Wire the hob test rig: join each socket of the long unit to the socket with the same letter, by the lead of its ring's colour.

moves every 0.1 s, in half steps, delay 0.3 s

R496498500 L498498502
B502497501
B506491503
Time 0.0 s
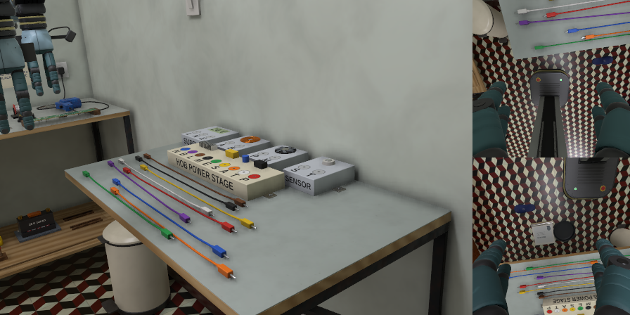C518 R401537442500600500452500588112t519434631i519566631m481566631r481434631e361483377 L380535523500600500548500412112t519566631i519434631m481434631r481566631e329492578

R500500500 L498500498 B511481505
L502502496 B517472508
B523463511
B527456513
B530450514
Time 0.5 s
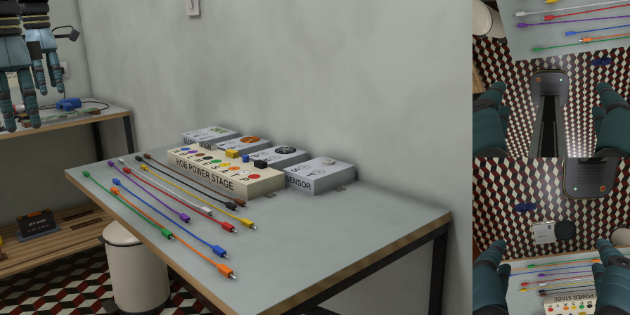C518 R406536440500600499451501587112t519434631i519566631m481566631r481434631e366483375 L384534522500600500549500413112t519566631i519434631m481434631r481566631e332492576

B533447515
B535444516
B536443517
B535444517
B533446515
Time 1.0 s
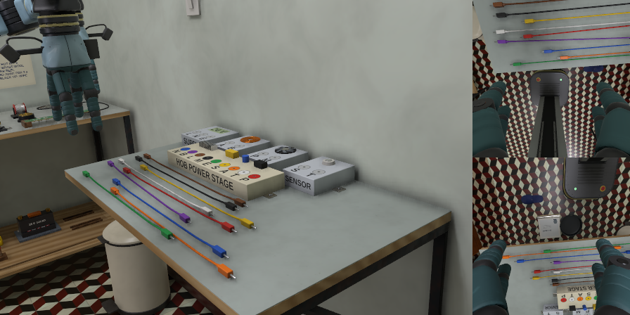C518 R438537430500600500446500584112t519434631i519566631m481566631r481434631e403483363 L412535510500600500554500416112t519566631i519434631m481434631r481566631e357492562

B531450514
B528456513
B523462511
B518470509
B513479506
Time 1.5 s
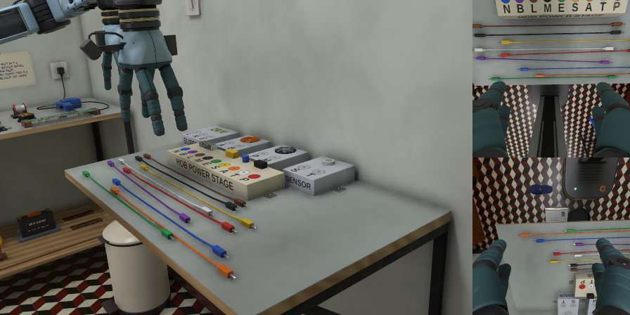C518 R470537423500600500442500581112t519434631i519566631m481566631r481434631e438483354 L439535501500600500558500419112t519566631i519434631m481434631r481566631e381492550

B507488503
hold
hold
hold
hold
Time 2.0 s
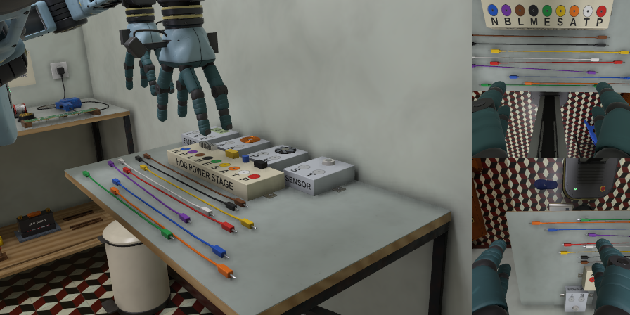C518 R481537421500600500440500580112t519434631i519566631m481566631r481434631e451483351 L449535498500600500560500420112t519566631i519434631m481434631r481566631e389492546

hold
hold
hold
hold
R496498501 L496500501
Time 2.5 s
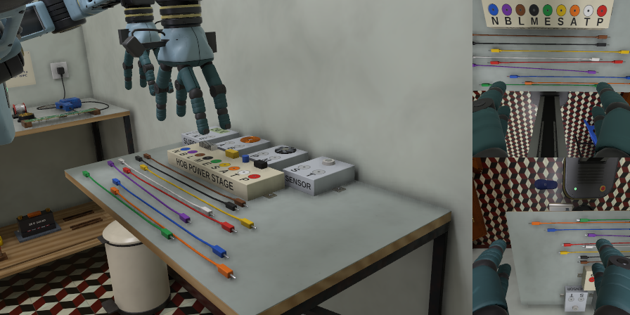C518 R481537421500600500440500580112t519434631i519566631m481566631r481434631e451483351 L449535498500600500560500420112t519566631i519434631m481434631r481566631e389492545

R498508499e502510501 L498508501e502510499
R498524499e502526501 L498524499e502526499
R498540499e502542501 L498540499e501542498
R496548501e502552501 L498548499e501550498
R496542501e502546501 L496544501e501546498
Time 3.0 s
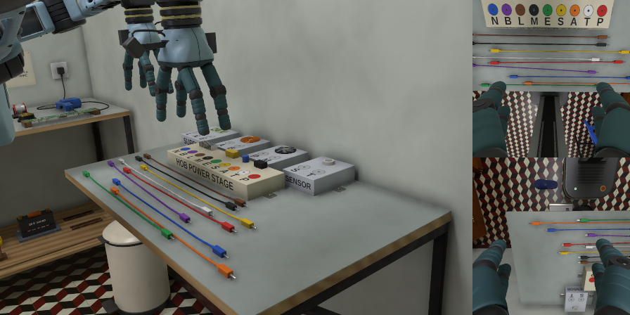C518 R481538421500600500440500580112t519434631i519566631m481566631r481434631e451483351 L448536498500600500560500420112t519566631i519434631m481434631r481566631e389492546

R496528499e500530500 L496528501e501530498
hold
hold
hold
E501500
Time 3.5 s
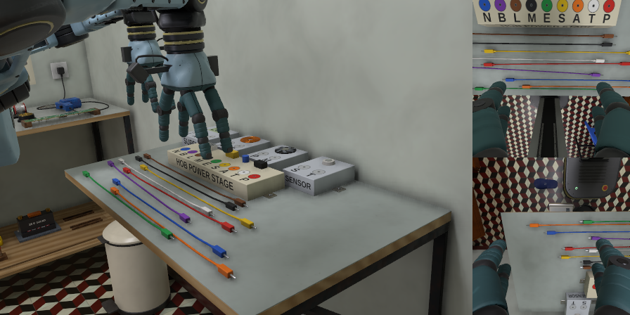C518 R481546421500600500440500580112t519434631i519566631m481566631r481434631e451492351 L449544498500600500560500420112t519566631i519434631m481434631r481566631e389501546

E515502
E542505
E573509
E593512
R497498501 E592512
E568509
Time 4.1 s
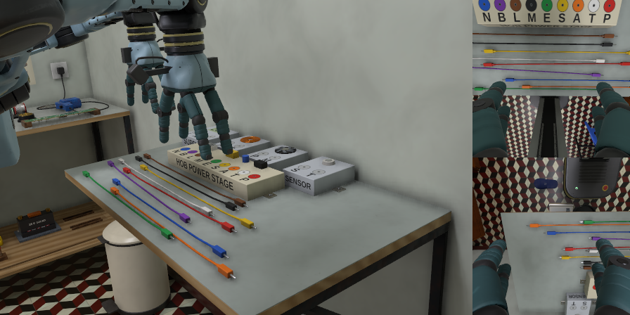C518 R481546421500600500440500580112t519434631i519566631m481566631r481434631e450492351 L449544498500600500560500420112t519566631i519434631m481434631r481566631e389501545

hold
hold
hold
hold
hold
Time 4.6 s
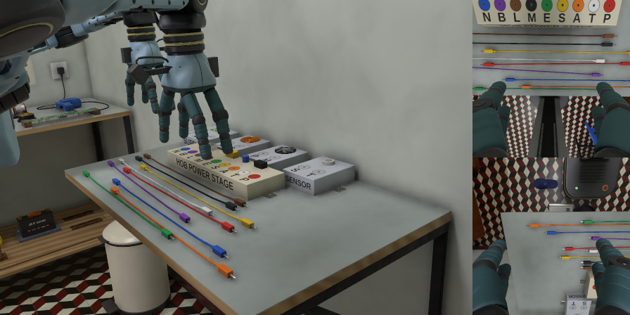C518 R481546421500600500440500580112t519434631i519566631m481566631r481434631e451492351 L448544498500600500560500420112t519566631i519434631m481434631r481566631e389501545

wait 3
R497502500504498501500
R499506504509494503500e504524493
R499514510516490507500e508540491
R498520520522484509500e514560488
R497526533526476510500e523570496
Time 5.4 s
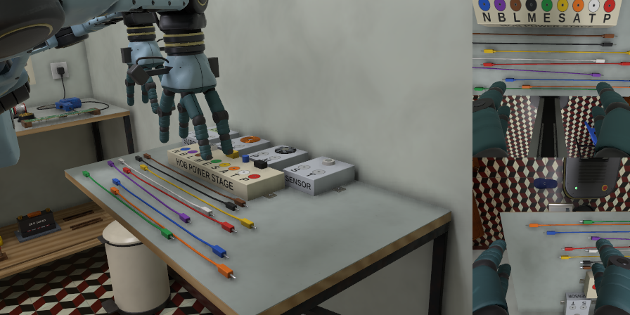C518 R481546421499600501440499580112t519434631i519566631m481566631r481434631e451493351 L448544498500600500560500420112t519566631i519434631m481434631r481566631e389501546

R492530550530466512500e531584502
R487532570534454510500e543586515
R479532590534444507500
R468528607533434503500e563578553 Le500500497
R459522618530426498500e572562572
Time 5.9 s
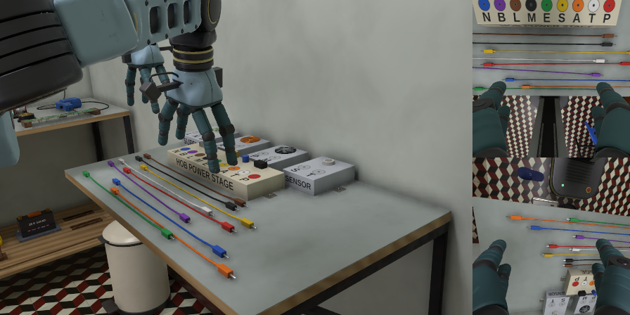C518 R481552427490598517428481567112t519434631i519566631m481566631r481434631e453504349 L448544498500600500560500420112t519566631i519434631m481434631r481566631e389501546

R451516623524420492500e575538586
R445512618516416485500e573512595
R444512607509416478500e569484605
R450510592502418472500e556464604 Le501502499
R460510572496424466500e545448599
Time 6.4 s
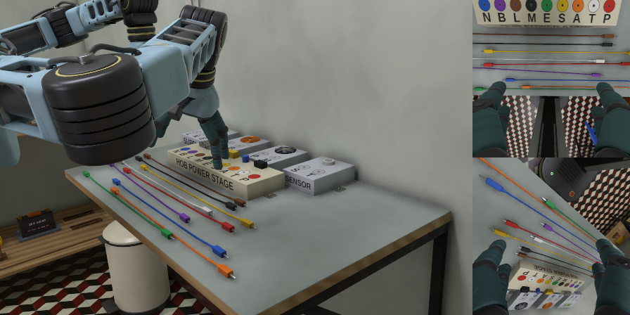C518 R472557453476593529405471512112t519434631i519566631m481566631r481434631e470520364 L449544498500600500560500420112t519566631i519434631m481434631r481566631e389501546

R472510553492432465500e531436589
R484510537489442468500e520432576
R495510523488454469500e509434561
R505506513488464475500e503444547
R506504505491476481500e500460533
